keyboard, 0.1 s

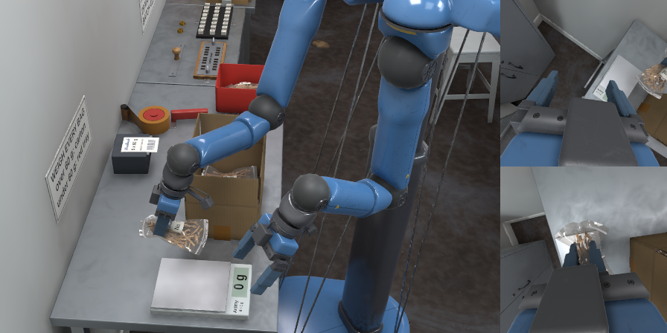R -199 1118 1090, -29 96 -4, 7 6 100, 23. L 20 1010 860, -53 82 -21, -37 0 93, 94. Base. Camera 2112, 1 64 77, 100 -2 0

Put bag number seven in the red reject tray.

R> a9 r17 w21 k1 j1 x1
